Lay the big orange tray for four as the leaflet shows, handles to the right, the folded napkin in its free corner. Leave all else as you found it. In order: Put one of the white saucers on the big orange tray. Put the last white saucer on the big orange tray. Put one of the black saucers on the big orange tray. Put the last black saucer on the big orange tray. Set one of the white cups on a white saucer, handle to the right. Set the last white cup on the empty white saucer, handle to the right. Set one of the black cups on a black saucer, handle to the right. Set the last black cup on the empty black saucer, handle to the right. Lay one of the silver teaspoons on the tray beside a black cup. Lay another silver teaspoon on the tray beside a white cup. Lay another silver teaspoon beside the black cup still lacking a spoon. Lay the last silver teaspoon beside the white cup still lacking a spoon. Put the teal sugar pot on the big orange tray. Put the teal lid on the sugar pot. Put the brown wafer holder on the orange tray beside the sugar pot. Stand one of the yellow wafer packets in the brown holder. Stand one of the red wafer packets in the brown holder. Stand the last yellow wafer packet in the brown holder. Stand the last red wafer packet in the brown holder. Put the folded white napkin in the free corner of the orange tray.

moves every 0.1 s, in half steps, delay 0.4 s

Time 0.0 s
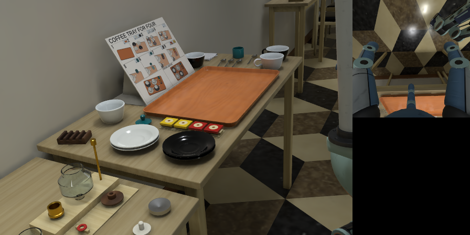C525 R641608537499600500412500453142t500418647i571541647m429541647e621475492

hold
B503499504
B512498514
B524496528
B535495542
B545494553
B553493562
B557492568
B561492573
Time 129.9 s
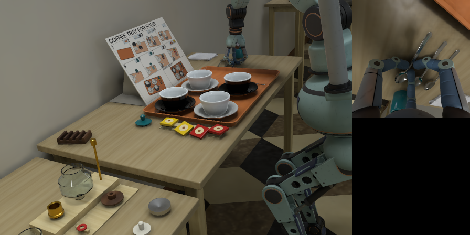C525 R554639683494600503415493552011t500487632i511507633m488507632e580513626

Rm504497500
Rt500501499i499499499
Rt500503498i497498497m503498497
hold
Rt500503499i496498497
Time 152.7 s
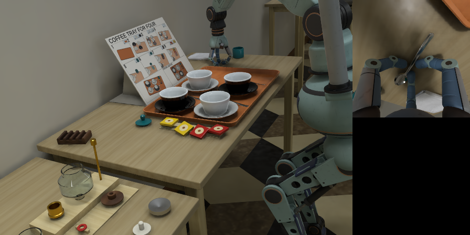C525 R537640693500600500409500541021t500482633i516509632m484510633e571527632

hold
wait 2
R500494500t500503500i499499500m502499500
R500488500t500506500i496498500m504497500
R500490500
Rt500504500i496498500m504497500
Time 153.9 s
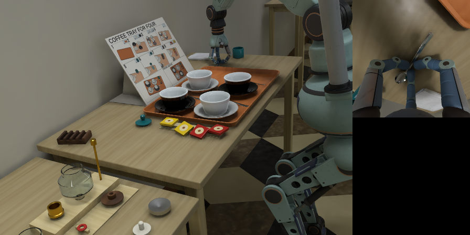C525 R537639693500600500409500541010t500488633i512507632m488507633e571526631

Ri496497500m505497500
Rt500502499i499499499m501499499
Rt500504498i498498498m502498497
hold
Ri497498498m503498498
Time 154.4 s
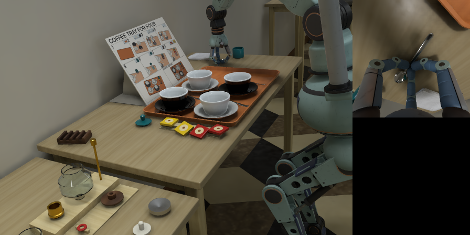C525 R537639693500600500409500541004t500487633i507505633m493504633e571526631

Rm503498498
R500498500
R500480500
R498456496500498500500
R493430477499486503500
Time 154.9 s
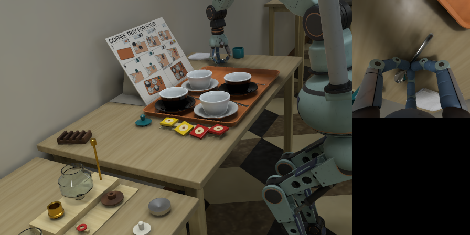C525 R537639693500600500409500541003t500488633i506504632m493504633e571526631

R489416454499470503500
R481428429498452505500
R475454410498438505500
R474476401499432507500
R472490398500428509500
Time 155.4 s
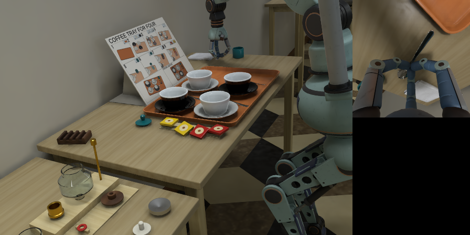C525 R536627689499600500406499534002t500488633i506504632m493504633e573520628

R474500397500430509500
R475504399502430508500
R473508400504430509500
R472514398504430509500
R475528403504434509500
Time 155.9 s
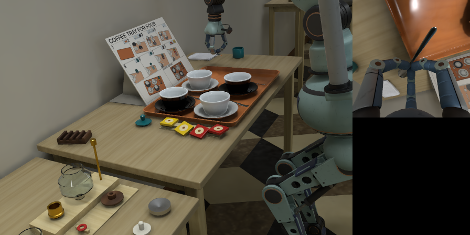C525 R529618663492600499404492474002t500488632i506504632m493503633e575504611

R480540419504444509500
R488544448501464506500
R495540480499486503500
R498526496500496500500
hold
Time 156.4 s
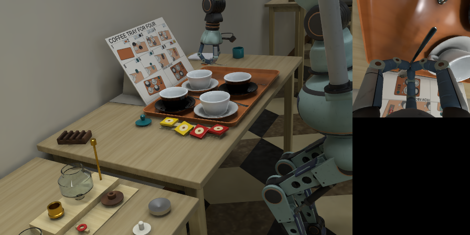C525 R521623636486599497440488421002t500488632i506504632m493503633e574498600

hold
hold
hold
R500502500496502504500
R498504501492502511500
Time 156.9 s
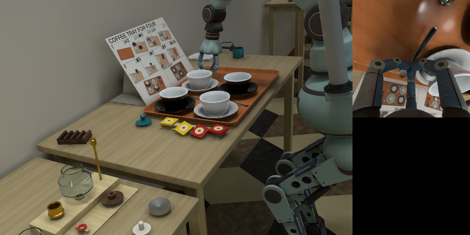C525 R520630632485599495449488415002t500488632i506504632m493503633e570500600

R499506503489504514500
R498510505488504517500
R500518504491502513500
R501522502
R500520500
R499516498
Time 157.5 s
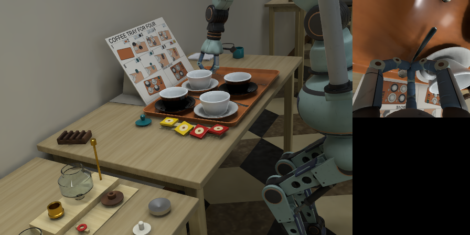C525 R520631632479597492449482416002t500488632i506504632m493503633e571501602

R500512500
R500510500
hold
hold
hold
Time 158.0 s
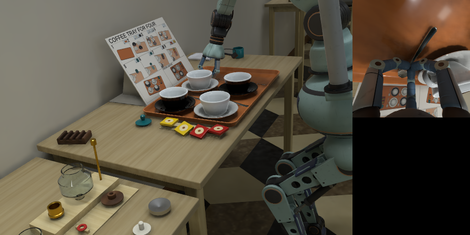C525 R519636632472595487449474418002t500488632i506504632m493503633e570504606

Ri499499498m502499498
Rt500499500i502501499m498501499
Rt500497500i506503500m494503500
Rt500496501i507503501m493504501
Ri506503501m494503501
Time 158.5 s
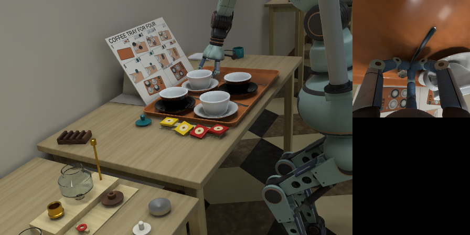C525 R519637632472595487449474418002t500489632i506504632m494504633e569504606

hold
R500490500i501501500
R500474500
R500452500
R500434500500502500500
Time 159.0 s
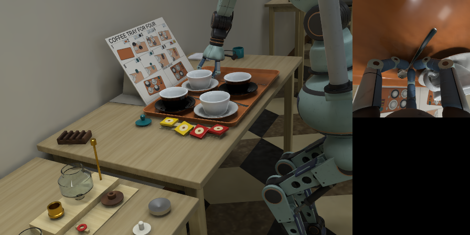C525 R519637632472595487449474418012t500486633i512507632m488507633e569505607

R500434500
R500448500
R499468503
hold
R500498500
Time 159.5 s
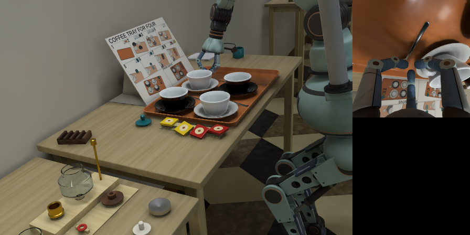C525 R519627632472595488449474418015t500485633i514508633m486508633e574499602

hold
hold
Rt500497502i502501502m498501502
Rt500483511i514508511m486508511
Rt500462516i535520517m465520517
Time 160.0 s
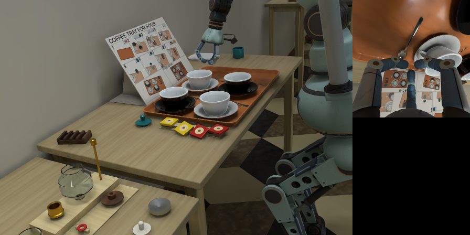C525 R519620632472595487449474418015t500485633i514508633m486508633e577495599

Rt500446512i545526513m455526512
Rt500452503i541524504m460524503
Rt500469497i528516497m473516497
Rt500487497m486508497
hold
Ri502501499
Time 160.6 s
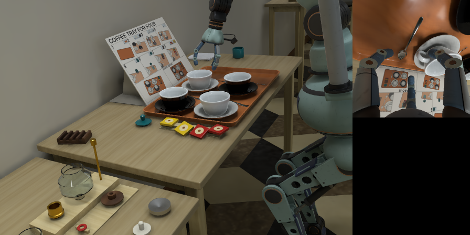C525 R519620632472595487449474418103t500439650i551529650m449529650e577495599

R504500507t500513500i490494499m510494499
R511500522501500497500t500515500i490494500m510494500
R520500541502500495500i491495499m509495499
R530498561502502495500t500506499i491495499m509495499
R535498572504502494500t500504500i490494500m510494500
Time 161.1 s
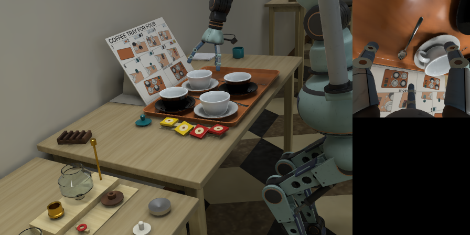C525 R520620632472595487449474418142t500419647i571541647m430540647e577495599

R538498577503502492500t500504500i489494500m511494500
R539498579503502492500t500506500i489494500m511494500
R539498579505504491500t500507500i489494500m510494500
R539498579505504491500t500508500i490494500m510494500
R540498581505502491500t500508500i496497500m504497500
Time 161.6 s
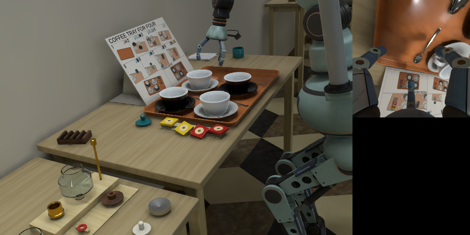C525 R527619647476597489447478418109t500436647i553531646m447531647e578497604

R539498579505502491500t500509500i496498500m504498500
R541500578505502491500t500509500i498499500
R540498581505502491500t500499500i497498500m503498500
R539498579503504492500t500501500i494497500m506497500
R539498579503504492500t500504500i499500500m500499500
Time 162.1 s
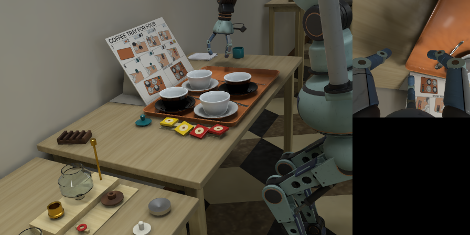C525 R538619669484598492443484419082t500447647i541523646m460523647e580502614

R539500579505502491500i497498499m503498499
R541500578505502491500i502501500m498501500
R541498578505502493500i502501500
R538498577505502493500
R536498574505502493500
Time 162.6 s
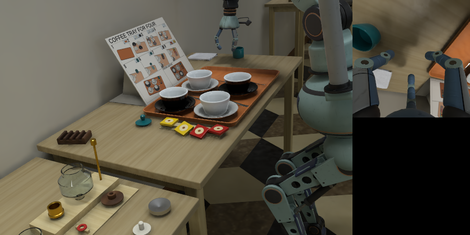C525 R549618691491599495440491420071t500453647i536521647m464521647e582510625

R530500561504502494500m499501500
R522500545502502495500
R513500527
R505500511
hold
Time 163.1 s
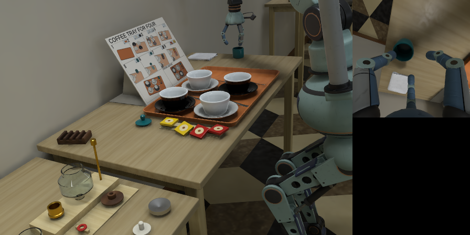C525 R560618712498600499439498421072t500456647i538522646m462522647e585521636

hold
hold
hold
R500510496502502499500
R500524491
R498534492
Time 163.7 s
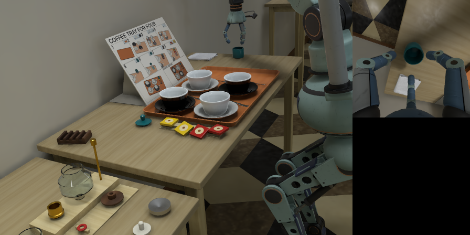C525 R563618717500600499438499421072t500456647i538522646m462522647e587526640

R499540494
R500536496
R499528498
R500522500
R501518502
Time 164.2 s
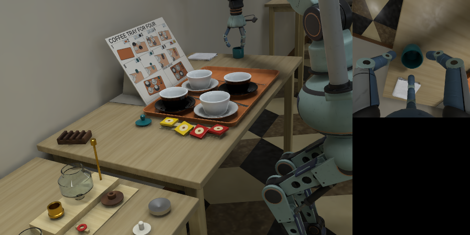C525 R562623715500600500437500422072t500456647i538522646m462522647e586526639

hold
R500502500
hold
hold
hold
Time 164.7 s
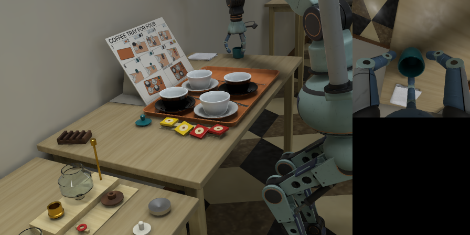C525 R563630715500600500437500422072t500456647i538522646m462522647e585529641

Rt500505500i496497500m504497500
hold
Rt500505500m504498500
Rt500505500i496498500m504498500
Rt500505500i496498500m504498500
Rt500505500i496498500m504498500
Rt500505500i496498500m504498500
Rt500501500i496498500m504498500
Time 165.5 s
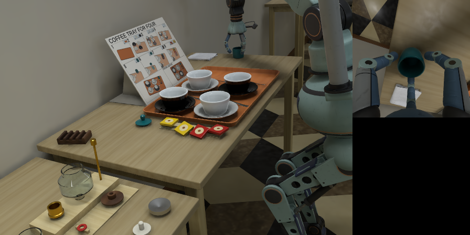C525 R563630715500600500437500422064t500460647i535520646m465520647e585529641

Rt500503499i498498499m503498499
Rt500507498i492495498m508495498
Rt500511497i487493496m513493496
Rt500512496i486492495m514492495
R498490496
R495472494
R481464476500496500500
R463468447500490500500t500510497i486492495
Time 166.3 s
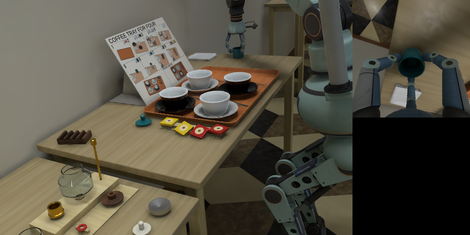C525 R563630715500600500437500422052t500467647i530517646m470517647e585529641

R445472425500486500500
R435478409500486500500i485494495m515494495
R433484404500486500500
R433486404498484501500
R432488402498484501500
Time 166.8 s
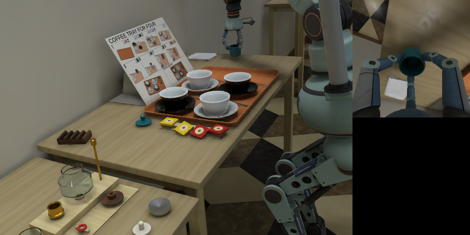C525 R558624709500600500440500420052t500468646i531516646m470516646e583523636

R430488403498484501500i484495495
R430490403498484501500
R430494403500484500500
R434504408500484500500
R441520417498486501500
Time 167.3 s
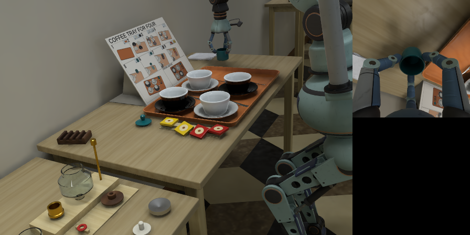C525 R538619680500600501454501411052t500468646i531516646m470517646e576510620

R459534440498490501500t500508498i484495495m516495495
R478540469
R493532490498498501500
hold
R500502500
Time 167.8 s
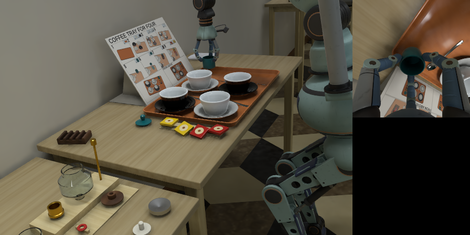C525 R521621656500600501467501406052t500469646i530517646m469517646e569505608

hold
hold
hold
R501500502
R504500503
R504502503
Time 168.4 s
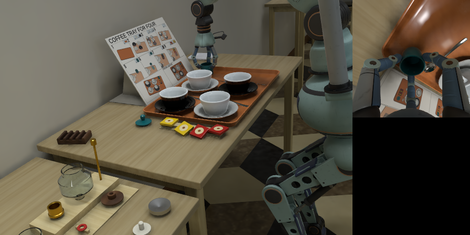C525 R519627653500600500468500405052t500469646i530517646m469517646e566508608

R501504502t500507498i484496495m517495495
R500508500501500497500
R500508500
R500500500500500500500
hold
hold
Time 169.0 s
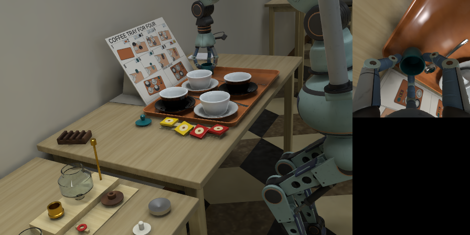C525 R519627654500600500468500405052t500469646i531518646m470517646e566508609

hold
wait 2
Rt500505499i487496497m513496497
Rt500502500i495499499m505499499
Rt500499500i501500500m499500500
Rt500497500i502502500m498501500
